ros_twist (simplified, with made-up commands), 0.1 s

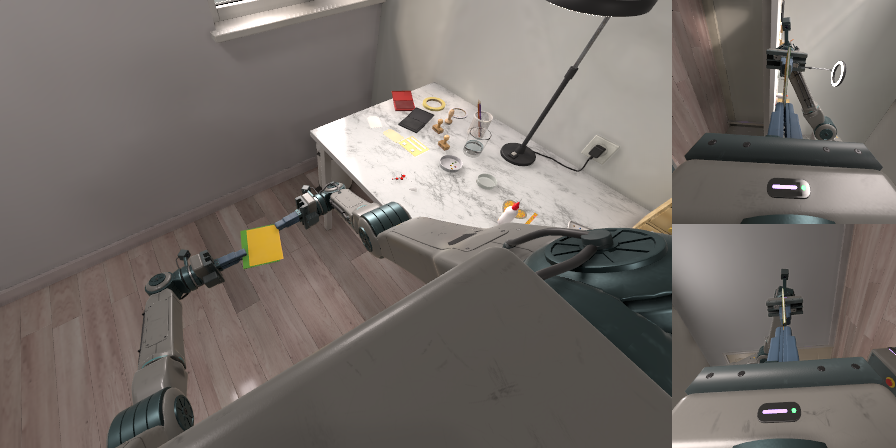R 636 -144 737, -8 100 -1, 0 -1 -100, 0. L 598 -14 734, -1 -100 0, 0 0 100, 2. Camera 118 -38 1435, 51 -30 -81, -50 -86 0

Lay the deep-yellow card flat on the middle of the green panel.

right_twist: {linear: {x: 0.000, y: 0.000, z: 0.000}, angular: {x: 0.00, y: 0.00, z: 0.00}}
right_gripper: {position: 0.030}
left_twist: {linear: {x: 0.000, y: 0.000, z: 0.000}, angular: {x: 0.00, y: 0.00, z: 0.00}}
left_gripper: {position: 0.000}
